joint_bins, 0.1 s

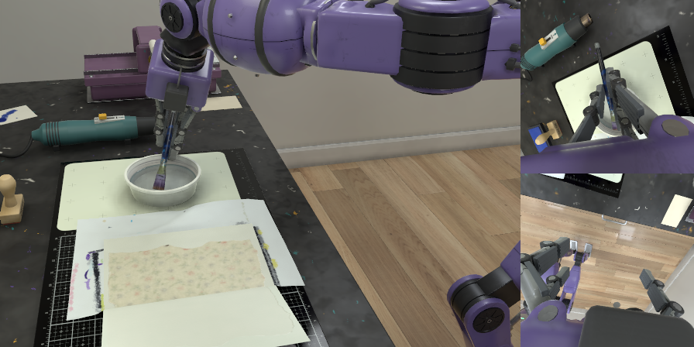R joints 116 106 -60 124 113 -98 49, 453 -295 262, 0 0 -100, 0 -100 0, 128. L joints 122 19 -78 47 -84 65 -50, 730 -231 81, 13 -35 -93, -96 19 -21, 10. Torso joints 316. Camera 810 625 507, -23 -83 -50, -97 25 3

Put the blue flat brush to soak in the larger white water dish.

128 128 128 128 128 128 128 255 127 127 128 127 128 127 127 15 128
